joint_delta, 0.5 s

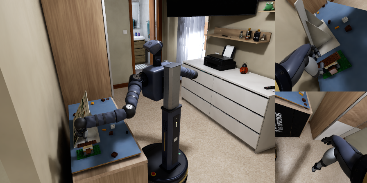R joints -21 66 29 133 77 -73 0, 387 -333 934, 0 0 -100, 86 50 0, 96, tips 15 -12 123, 21 106 124, 4 106 125, -13 107 122, -28 104 102. L joints 112 136 -93 63 108 -94 -90, 25 721 884, 0 0 -100, -94 33 0, 13, tips 17 -27 107, 17 -66 108, 6 -44 67, -10 -42 58, -22 -40 53. Torso joints 651. Base. Camera -1017 1105 1681, 71 -58 -40, -65 -76 -5

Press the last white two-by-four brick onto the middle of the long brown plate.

R500500500500500500499500t500500500i500500500m500500500r500500500 L489498515503504491509499t500500499i500500500m500501506r500501506l501501505
